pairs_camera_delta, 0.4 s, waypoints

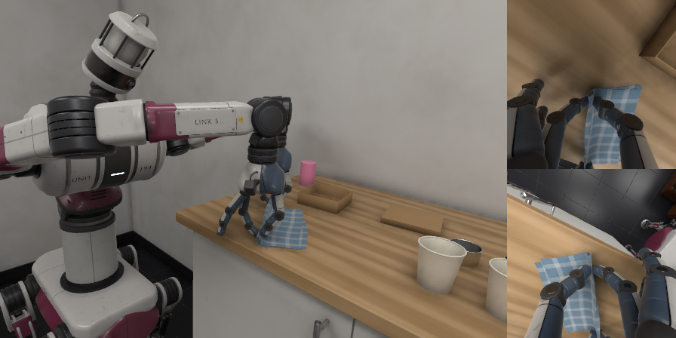R 13 125 653, -3 97 26, -98 -8 18, 0, tips 0 -9 146, 23 77 145, 0 8 148, -23 87 141. L 49 82 825, -3 97 25, 98 8 -18, 0, tips 0 10 146, 23 -77 145, 0 -6 148, -23 -77 145. Camera 315, 5 -97 -25

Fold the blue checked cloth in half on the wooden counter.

R: grip=+30 thumb thumb_x=+0 thumb_y=-16 thumb_z=-2 index index_x=+0 index_y=+22 index_z=-13 middle middle_x=+0 middle_y=+16 middle_z=-2 ring ring_x=+0 ring_y=+11 ring_z=-8 | L: position x=+0 y=+0 z=+0 grip=+30 thumb thumb_x=+0 thumb_y=+16 thumb_z=-1 index index_x=+0 index_y=-25 index_z=-16 middle middle_x=+0 middle_y=-17 middle_z=-1 ring ring_x=+0 ring_y=-25 ring_z=-16
